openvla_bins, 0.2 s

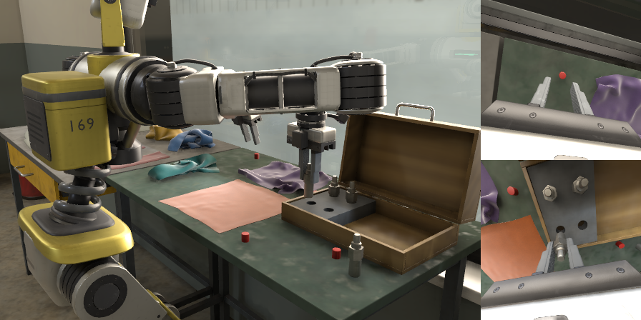R 162 38 1071, 1 96 28, 60 22 -77, 23. L 40 -72 1584, 25 85 46, 62 22 -75, 40. Base. Camera 1207, -1 -96 -28

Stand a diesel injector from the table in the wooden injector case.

133 133 133 127 127 127 1 128 128 128 128 128 128 92 128 128 128
